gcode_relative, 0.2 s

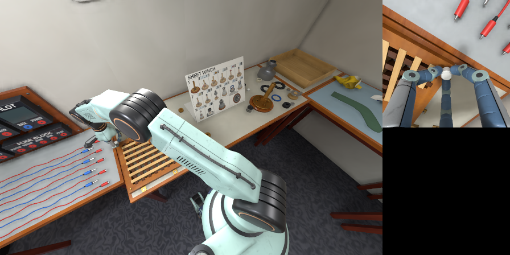R 516 387 57, -1 3 -100, 100 2 -1, 18, tips 0 -17 146, 15 8 146, -14 8 147. Base. Camera 34 176 693, 48 -27 -83, -48 -88 0

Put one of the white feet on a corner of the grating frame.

G91 G1 X1.8 Y-0.6 Z-5.1 A0.0 B0.0 C0.0 S3.0
